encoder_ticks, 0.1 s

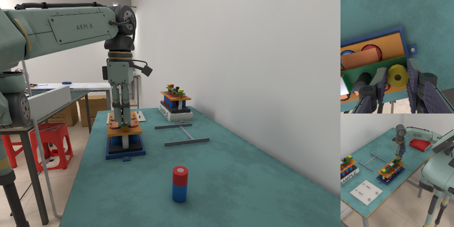R joints 81 108 -60 119 121 -105 -118, 564 -97 132, 0 0 -100, -25 -97 0, 25. Torso joints 518. Camera 550 -599 284, 29 91 -29, 96 -29 2
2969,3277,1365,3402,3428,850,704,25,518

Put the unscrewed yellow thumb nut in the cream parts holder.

2961,3266,1374,3400,3424,835,394,20,518
